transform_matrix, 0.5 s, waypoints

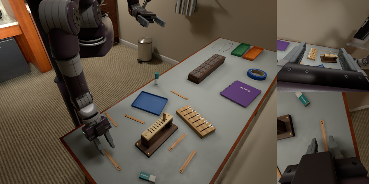R 92 -535 56, 30 -41 -86, -82 -58 -1, 35. L 370 -61 382, 37 -92 -12, -91 -38 18, 94. Base. Camera 183 -911 643, 8 77 -64, 99 -12 -2
right matrix: 0.494 -0.816 0.298 0.092 -0.707 -0.577 -0.409 -0.535 0.506 -0.009 -0.862 0.056; gripper: 0.035
left matrix: 0.209 -0.906 0.368 0.370 -0.040 -0.384 -0.922 -0.061 0.977 0.178 -0.116 0.382; gripper: 0.094
base: 0.000 0.000 0.000

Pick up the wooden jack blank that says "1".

right matrix: 0.495 -0.820 0.288 0.092 -0.712 -0.572 -0.406 -0.542 0.498 -0.004 -0.867 0.041
left matrix: 0.209 -0.906 0.369 0.371 -0.038 -0.385 -0.922 -0.061 0.977 0.179 -0.115 0.381
